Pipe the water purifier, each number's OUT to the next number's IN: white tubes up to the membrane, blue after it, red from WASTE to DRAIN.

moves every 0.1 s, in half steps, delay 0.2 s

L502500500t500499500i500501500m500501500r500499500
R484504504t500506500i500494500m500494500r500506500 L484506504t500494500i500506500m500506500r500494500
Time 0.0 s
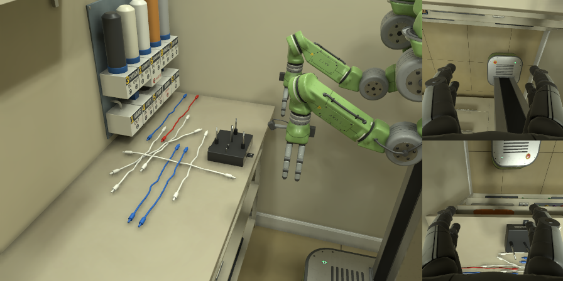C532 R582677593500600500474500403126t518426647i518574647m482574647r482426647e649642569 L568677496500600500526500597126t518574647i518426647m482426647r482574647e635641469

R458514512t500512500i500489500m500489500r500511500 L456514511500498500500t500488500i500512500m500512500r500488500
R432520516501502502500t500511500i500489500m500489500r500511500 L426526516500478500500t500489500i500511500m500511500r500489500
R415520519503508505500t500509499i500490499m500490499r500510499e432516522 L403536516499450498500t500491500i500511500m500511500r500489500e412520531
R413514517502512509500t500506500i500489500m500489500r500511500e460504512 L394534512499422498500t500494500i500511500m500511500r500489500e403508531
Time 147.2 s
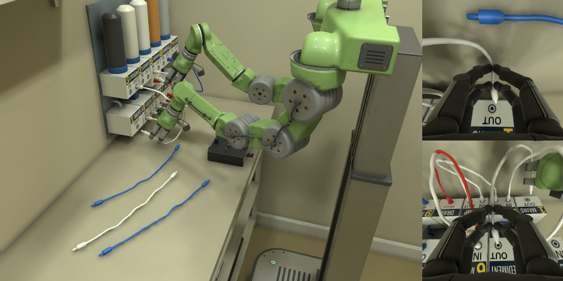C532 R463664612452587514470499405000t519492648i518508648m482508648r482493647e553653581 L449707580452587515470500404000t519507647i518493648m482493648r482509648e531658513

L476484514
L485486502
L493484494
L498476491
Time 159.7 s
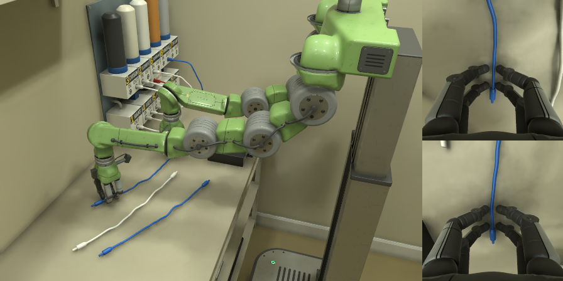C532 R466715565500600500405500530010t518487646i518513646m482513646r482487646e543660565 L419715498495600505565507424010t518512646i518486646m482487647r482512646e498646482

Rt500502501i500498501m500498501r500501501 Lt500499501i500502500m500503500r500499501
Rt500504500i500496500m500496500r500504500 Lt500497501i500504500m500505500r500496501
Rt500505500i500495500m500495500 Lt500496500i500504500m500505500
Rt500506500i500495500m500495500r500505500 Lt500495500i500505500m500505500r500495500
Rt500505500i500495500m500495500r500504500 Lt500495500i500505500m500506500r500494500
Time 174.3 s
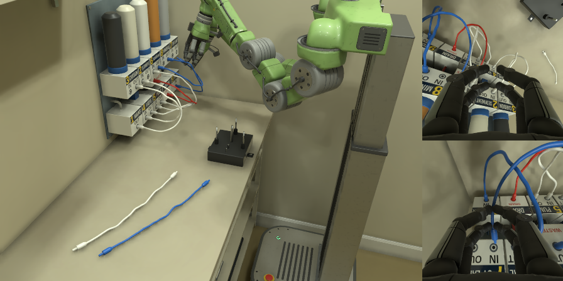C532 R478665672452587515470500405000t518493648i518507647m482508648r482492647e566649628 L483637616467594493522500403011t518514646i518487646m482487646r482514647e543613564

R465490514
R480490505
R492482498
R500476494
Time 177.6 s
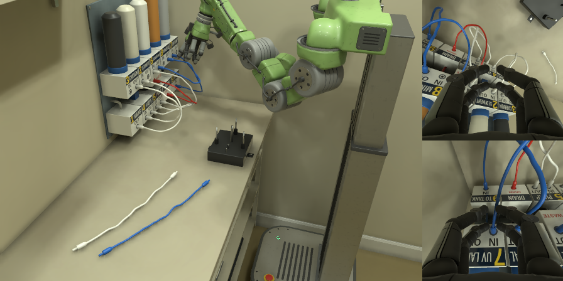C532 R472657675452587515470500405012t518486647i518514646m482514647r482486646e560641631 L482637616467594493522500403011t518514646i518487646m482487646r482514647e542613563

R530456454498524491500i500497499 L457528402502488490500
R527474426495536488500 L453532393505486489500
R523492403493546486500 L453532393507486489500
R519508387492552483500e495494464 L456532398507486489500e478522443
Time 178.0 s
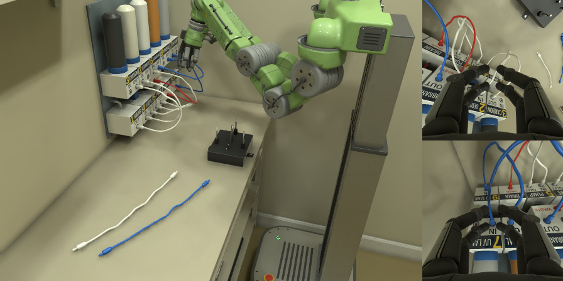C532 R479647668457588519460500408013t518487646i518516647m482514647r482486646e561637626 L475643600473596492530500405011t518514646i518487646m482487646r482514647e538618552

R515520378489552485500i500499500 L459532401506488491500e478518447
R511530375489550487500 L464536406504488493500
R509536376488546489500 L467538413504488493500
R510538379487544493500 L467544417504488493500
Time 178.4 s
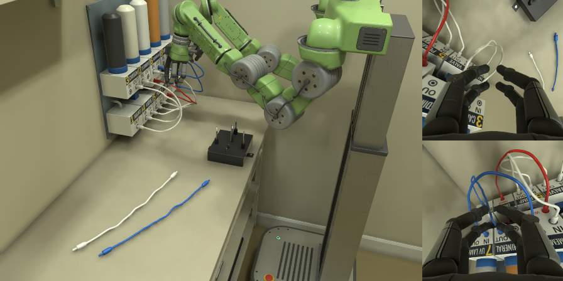C532 R482649648472593525433500425012t518487646i518514646m482514647r482486646e560637616 L466649581480598495538503408011t518514646i518487646m482487646r482514647e534622543

R510542381489542495500 L468550422503490495500
R513544384489542495500 L472558425501490494500e484534465
R515546386488540497500 L473560429501488494500e486528467
R520550391488538497500 L472564431501488494500e483532469
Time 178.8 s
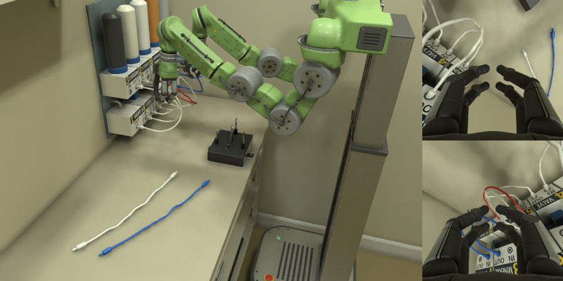C532 R484657623485596525413499451011t518487646i518514647m482514647r482486646e560637605 L459658564485599496546503411011t518514646i518487646m482487646r482514647e531629534

R523554394490536498500e509504463 L472568433501490494500e479540470
R526554397490538498500e510502468 L470572430501490494500e479540470
R526556397488538497500e508508469 L469578426501488494500e486524482
R523556401488538497500e501514471 L470582424503488495500
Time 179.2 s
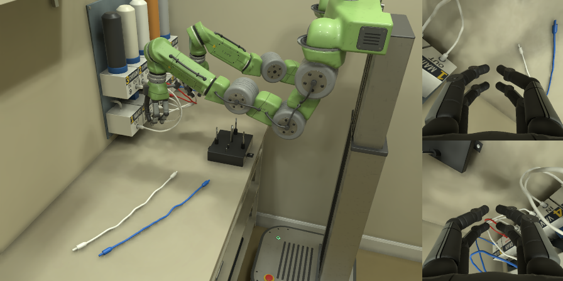C532 R488668600494598521403499477011t518487646i518514647m482514647r482486646e562638596 L453672549491600497553502415011t518514646i518487646m482487646r482514647e528636527

R518556404488540499500 L470584422503488495500
R511554410485540500500 L468584422503488495500
R506552413485540502500 L467580426503488497500
R506552421485540502500e495534478 L473574435503490497500
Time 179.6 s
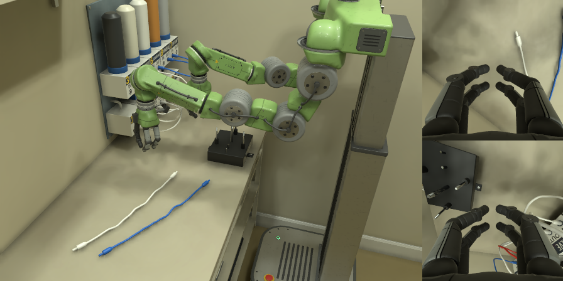C532 R493682576501599514400500509011t518487646i518514647m482514647r482486646e562644588 L445692531497600499561501421011t518514646i518487646m482487646r482514647e521644518

R508550428486540505500 L480556449501492496500
R509542440486534507500 L491528471
R511536455490526506500 L500508492
R508520475493516502500
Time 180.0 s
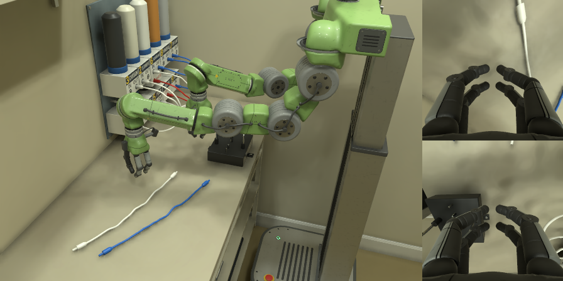C532 R493691560502600505406500533011t518487646i518514647m482514647r482486646e562649584 L440705519501600500566500425011t518514646i518487646m482487646r482514647e517647513

L503496503500500502500
hold
hold
hold
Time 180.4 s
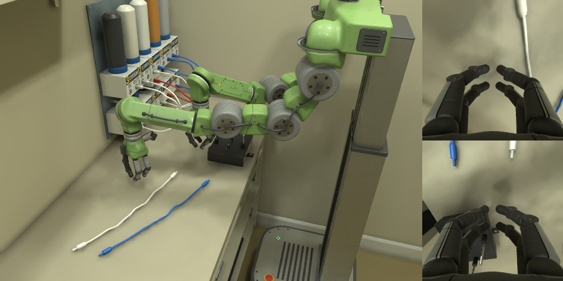C532 R495696554501600500411501545011t518487646i518514647m482514647r482486646e562656582 L440707518500600500566500425011t518514646i518487646m482487646r482514647e517648513

hold
R503498503 L503498503
R502500507 L504498507
hold
L503498505
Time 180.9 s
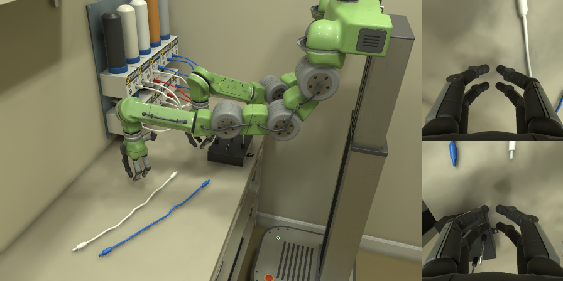C532 R494696554501600500411501545011t518487646i518514647m482514647r482486646e563656583 L440707518500600500566500425011t518514646i518487646m482487646r482514647e517648513

hold
hold
hold
B500504500
B500513500
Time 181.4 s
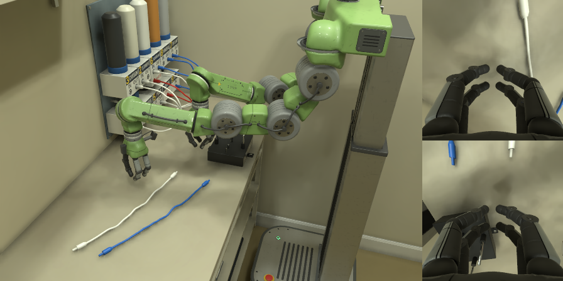C532 R494697555501600500411501545011t518487646i518514647m482514647r482486646e562656583 L440707519500600500566500425011t518514646i518487646m482487646r482514647e517648513

B500523500
B499533500
R498500491502500500500 B499542500
B499549499
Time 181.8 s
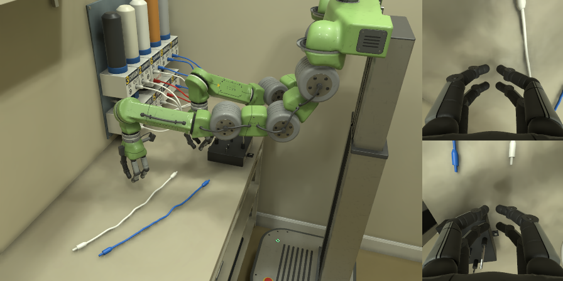C532 R492697548501600499411501545011t518487646i518514647m482514647r482486646e560656575 L437706512500600500566500425011t518514646i518487646m482487646r482514647e515648505

B500554499
B499557500
B499558500
B499558500
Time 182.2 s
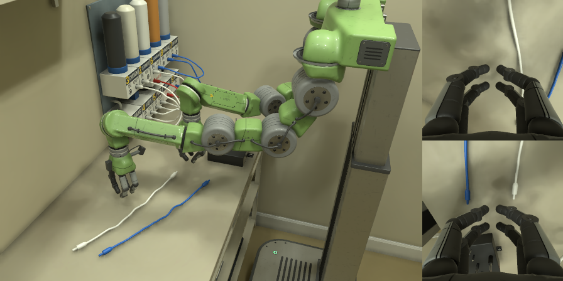C532 R485697526500600500411500545011t518487646i518514647m482514647r482486646e554656554 L431707490500600500566500425011t518514646i518487646m482487646r482514647e508648484

B499557500
B499554500
R503498503 B499548500
B500541500
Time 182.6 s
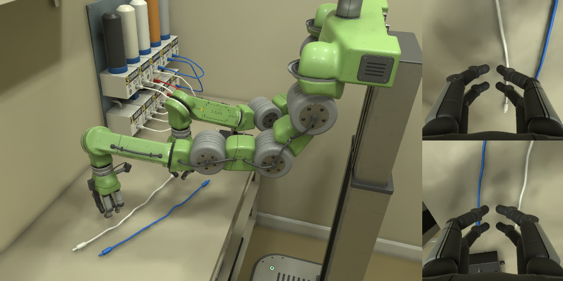C532 R479697503500600501411500545011t518487646i518514647m482514647r482486646e547656531 L424707467500600500566500425011t518514646i518487646m482487646r482514647e501648461

B500532500
B500523499
B499513499
hold
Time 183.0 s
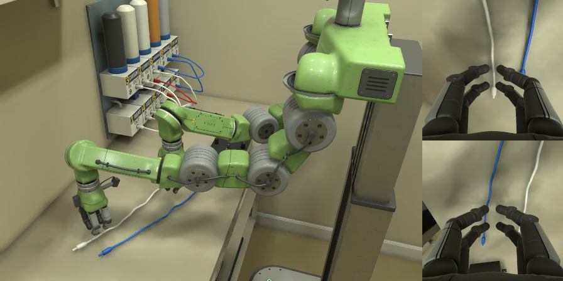C532 R474697490500600501411500545011t518487646i518514647m482514647r482486646e544656520 L420707454500600500566500425011t518514646i518487646m482487646r482514647e498648450

hold
hold
hold
hold
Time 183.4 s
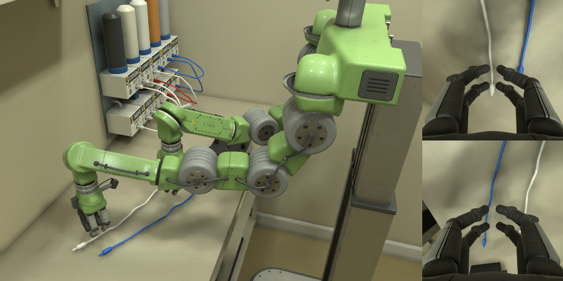C532 R475696489500600500411500545011t518487646i518514647m482514647r482486646e543656516 L420706453500600500566500425011t518514646i518487646m482487646r482514647e497648447

R493506519
R486512546
R478520571
R472524584
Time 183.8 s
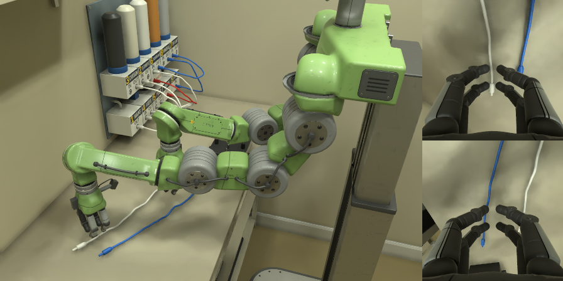C532 R473698492500600500411500545011t518487646i518513647m482514647r482486646e542657518 L420707452500600500566500425011t518514646i518487646m482487646r482514647e497648447

R469526589
R472528584
R476526570
R482520553
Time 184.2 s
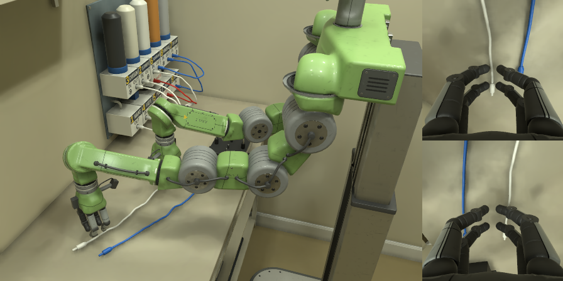C532 R466704510501600500411501545011t518487646i518513647m482514647r482486646e539659525 L420707453500600500566500425011t518514646i518487646m482487646r482514647e497648447

R492510531
R501504513
hold
hold
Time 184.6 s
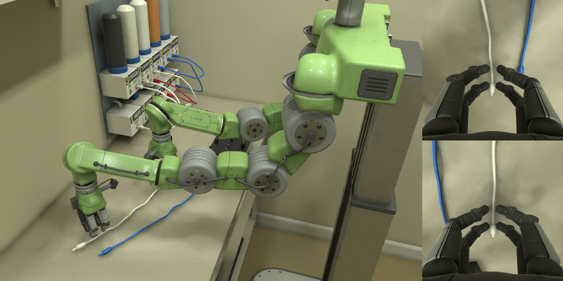C532 R463707517501600500411501545011t518487646i518513647m482514647r482486646e538660528 L420707453500600500566500425011t518514646i518487646m482487646r482514647e497648447

R502498500
hold
R504510507 L498510500500496500500
R508532517500506502500 L490534498500490500500
R508544517500508500500 L489544495500488500500
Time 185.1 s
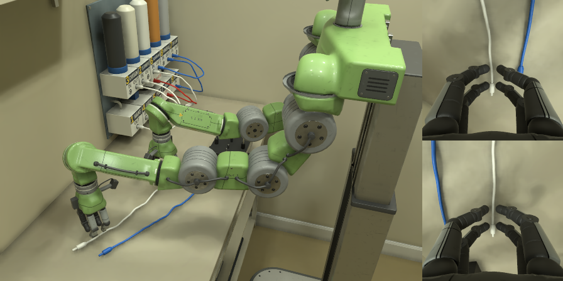C532 R463707517500600500411500545011t518487646i518513647m482514647r482486646e538660528 L420707453500600500566500425011t518514646i518487646m482487646r482514647e497648447

R506538510 L495538497
R501522502 L500522500
R504510501500500502500 L504508501
hold
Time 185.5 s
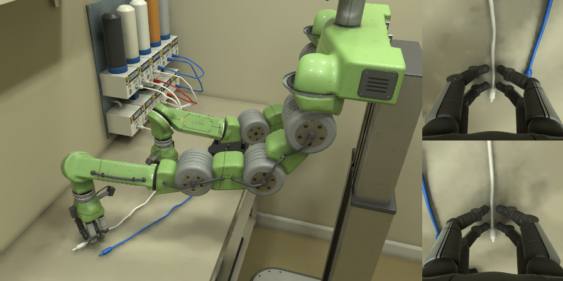C532 R464715520501600500412500548011t518487646i518513646m482514647r482486646e540665529 L417715452501600500571500429011t518514646i518487646m482487646r482513646e495650446

hold
Lt501500501m500499501r500501501
Rt500504500i500496500m500495500r500504500 Lt500496501i500504501m500504501r500496501
hold
Rt500504500i500496500 Lt500495500i500505500m500505500r500495500
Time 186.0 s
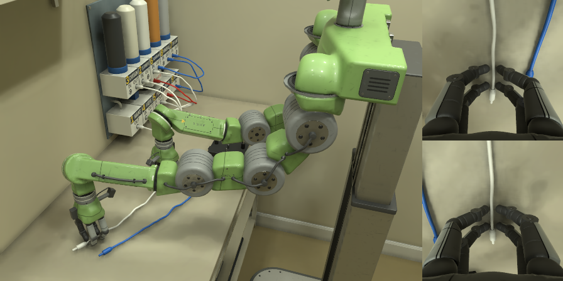C532 R464715520499600500412499548010t518487646i518513646m482513646r482486646e540665529 L417715452500600500571500429010t518513646i518487646m482487646r482513646e495650446

Rt500504500i500496500m500496500r500504500 Lt500494500i500506500m500506500r500494500
Rt500504500i500496500m500495500r500504500 Lt500494500i500506500m500506500r500494500
Rt500504500i500495500r500505500 Lt500493499i500507499m500507499r500493499
R502506500t500506500i500494500m500494500r500506500 Lt500497498i500503498m500509498r500491498
